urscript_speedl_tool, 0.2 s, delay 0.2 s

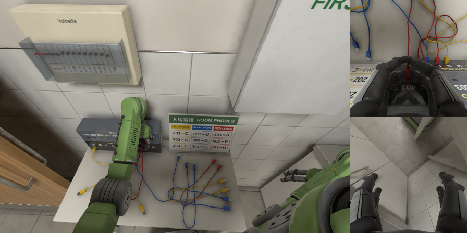R 534 674 192, 0 100 0, -72 0 69, 126, tips 18 -74 147, 18 74 147, -18 74 147, -18 -74 147. L -161 667 402, 0 100 -6, -100 0 7, 0, tips 18 2 146, 18 -7 148, -18 -12 146, -18 12 145. Base. Camera 1655, 0 75 66, 100 0 0

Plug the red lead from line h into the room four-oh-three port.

speedl(in_tool([0.002, -0.002, -0.001, 0.00, 0.00, 0.00]), a=5) # right
rq_move(0) # right
set_thumb([0.000, 0.000, 0.000]) # right
set_index([0.000, 0.000, 0.000]) # right
set_middle([0.000, 0.000, 0.000]) # right
set_ring([0.000, 0.000, 0.000]) # right
speedl(in_tool([-0.015, 0.001, -0.004, 0.00, 0.00, 0.00]), a=5) # left
rq_move(255) # left
set_thumb([0.000, 0.000, 0.000]) # left
set_index([0.000, 0.000, 0.000]) # left
set_middle([0.000, 0.000, 0.000]) # left
set_ring([0.000, 0.000, 0.000]) # left
set_base([0.000, 0.000, 0.00])
